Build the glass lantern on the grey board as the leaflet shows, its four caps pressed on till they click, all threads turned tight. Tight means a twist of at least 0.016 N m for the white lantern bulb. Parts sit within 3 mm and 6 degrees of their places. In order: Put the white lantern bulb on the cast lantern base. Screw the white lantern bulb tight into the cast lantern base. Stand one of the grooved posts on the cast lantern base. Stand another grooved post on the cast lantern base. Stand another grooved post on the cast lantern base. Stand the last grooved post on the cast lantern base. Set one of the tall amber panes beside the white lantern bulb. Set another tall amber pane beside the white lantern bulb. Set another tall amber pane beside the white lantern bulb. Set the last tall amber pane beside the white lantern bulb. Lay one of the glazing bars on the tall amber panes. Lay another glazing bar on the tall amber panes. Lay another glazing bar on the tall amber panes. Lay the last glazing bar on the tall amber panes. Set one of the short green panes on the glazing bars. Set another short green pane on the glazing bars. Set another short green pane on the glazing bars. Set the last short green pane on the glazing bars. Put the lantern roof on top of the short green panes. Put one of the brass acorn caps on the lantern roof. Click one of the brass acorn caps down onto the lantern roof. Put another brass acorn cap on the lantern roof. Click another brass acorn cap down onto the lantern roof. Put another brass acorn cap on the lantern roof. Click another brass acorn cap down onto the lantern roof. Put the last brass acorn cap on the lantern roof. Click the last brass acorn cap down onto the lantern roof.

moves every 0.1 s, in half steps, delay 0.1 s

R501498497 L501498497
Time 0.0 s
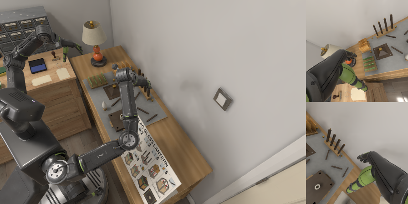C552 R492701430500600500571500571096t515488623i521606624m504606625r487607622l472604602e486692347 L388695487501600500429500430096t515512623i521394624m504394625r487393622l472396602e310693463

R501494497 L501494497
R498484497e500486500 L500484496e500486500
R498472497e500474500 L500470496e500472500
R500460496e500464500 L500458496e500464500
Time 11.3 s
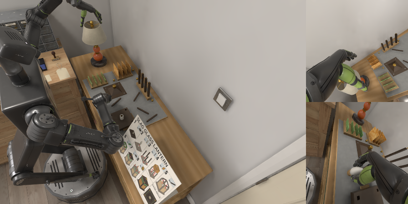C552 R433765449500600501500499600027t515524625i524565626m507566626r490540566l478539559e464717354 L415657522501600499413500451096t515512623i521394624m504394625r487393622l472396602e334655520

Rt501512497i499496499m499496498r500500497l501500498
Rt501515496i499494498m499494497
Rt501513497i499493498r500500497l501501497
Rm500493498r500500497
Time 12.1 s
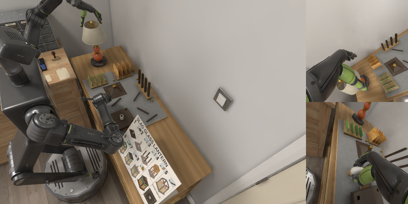C552 R433766449500600501500499600025t515526624i524565625m506566625r490540560l479540555e464717354 L415657522501600499413500451096t515512623i521394624m504394625r487393622l472396602e334655520

hold
Rl501499500
hold
hold
Rl501499501
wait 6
R499482499
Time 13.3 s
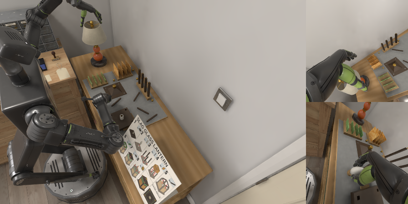C552 R433765449500600501500499600025t515526624i524565625m506566625r490540558l479538554e464717354 L415657522501600499413500451096t515512623i521394624m504394625r487393622l472396602e334655520

R500462497
R511438492
R526420480
R550426465
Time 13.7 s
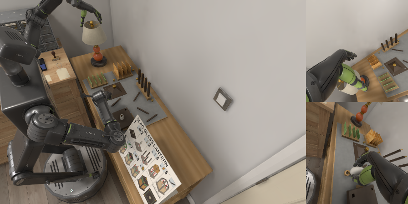C552 R434756448500600501500499600024t515526624i524565625m506566625r490540558l479538554e467714354 L415657522501600499413500451096t515512623i521394624m504394625r487393622l472396602e334655520

R571442449499500501500e522456436
R585462441
R588478438
R585494441
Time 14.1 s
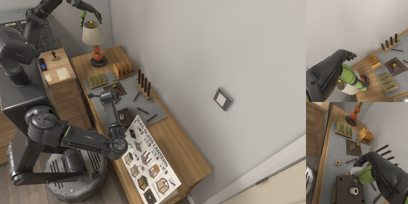C552 R448745439500600501500499600024t515526624i524565625m506566625r490540558l479538554e471704341 L415657522501600499413500451096t515512623i521394624m504394625r487393622l472396602e334655520

R577506447
R550516465e496486462
R524520482e501484484
R510514493e504484496
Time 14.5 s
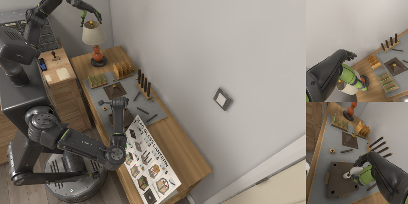C552 R464746428499600501500499600024t515526624i524565625m506566625r490540558l479538554e471699328 L415657522501600499413500451096t515512623i521394624m504394625r487393622l472396602e334655520

hold
hold
R497498497
hold
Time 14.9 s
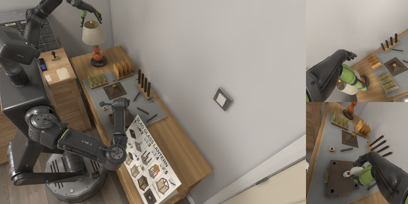C552 R465748428499600500500500600024t515526624i524565625m506566625r490540558l479538554e471697327 L415657522501600499413500451096t515512623i521394624m504394625r487393622l472396602e334655520

hold
hold
R499500499499500499500
R496502499494500497500
R496506499
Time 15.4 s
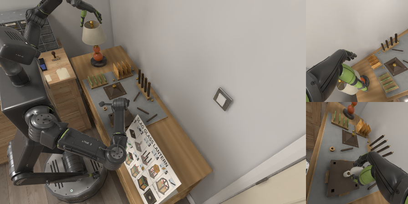C552 R465749427500600499500501600024t515526624i524565625m506566625r490540558l479538554e471697327 L415657522501600499413500451096t515512623i521394624m504394625r487393622l472396602e334655520

R497508497
R497506497
R500502497
hold
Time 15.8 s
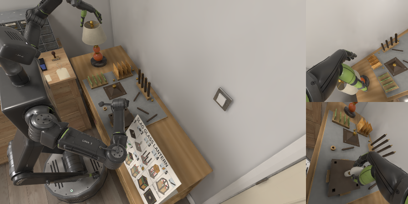C552 R464750427501600498500502600024t515526624i524565625m506566625r490540558l479538554e472697328 L415657522501600499413500451096t515512623i521394624m504394625r487393622l472396602e334655520

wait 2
R499498499
R499500499
R499504499
R499506499
R500506497
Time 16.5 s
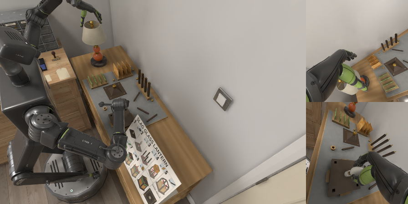C552 R465751427501600498500502600024t515526624i524565625m506566625r490540558l479538554e471698329 L415657522501600499413500451096t515512623i521394624m504394625r487393622l472396602e334655520

R500508497
R500508497
R499506496
R500498497
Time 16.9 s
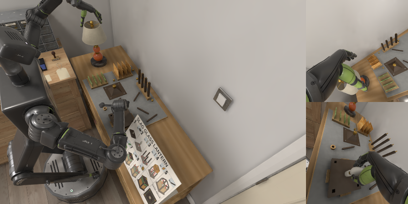C552 R465753428501600498500502600024t515526624i523564625m506566625r490540558l479538554e471698329 L415657522501600499413500451096t515512623i521394624m504394625r487393622l472396602e334655520

hold
R497498497
R497498497
hold
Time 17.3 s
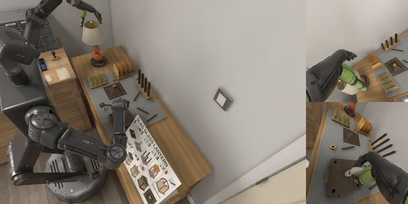C552 R465753428501600498500502600024t515526624i524564625m506566625r490540558l479538554e471698329 L415657522501600499413500451096t515512623i521394624m504394625r487393622l472396602e334655520

hold
R499502499
R500504500
R497504500
R496504501
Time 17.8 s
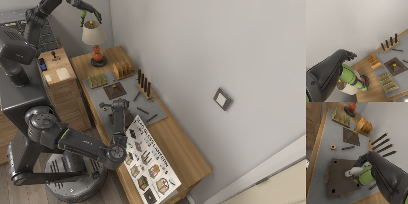C552 R465753428501600498500502600024t514526624i523564625m506565625r490540558l479538554e471698329 L415657522501600499413500451096t515512623i521394624m504394625r487393622l472396602e334655520

R494504500
R493502496
R493502493
R496504493
